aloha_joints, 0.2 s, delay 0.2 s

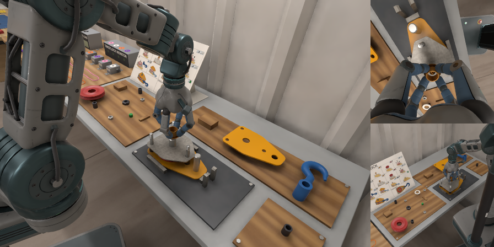R joints 56 -83 16 109 0 55 -103, 474 29 108, 0 0 -100, -65 76 0, 27, tips 0 -22 157, 23 0 157, 0 23 158, -23 0 157. Torso joints 579. Base. Camera 252 -461 540, 38 70 -60, 90 -44 5
[0.978, -1.452, 0.283, 1.899, -0.006, 0.963, -1.796, 0.17, 0.000, -0.022, 0.157, 0.023, 0.000, 0.157, 0.000, 0.023, 0.158, -0.023, 0.000, 0.157, 0.579, 0.000, 0.000, 0.000]

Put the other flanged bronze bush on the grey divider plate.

[0.978, -1.453, 0.352, 1.944, -0.006, 0.848, -1.797, 0.07, 0.000, -0.012, 0.153, 0.007, 0.000, 0.150, 0.000, 0.007, 0.150, -0.009, 0.000, 0.150, 0.579, 0.000, 0.000, 0.000]
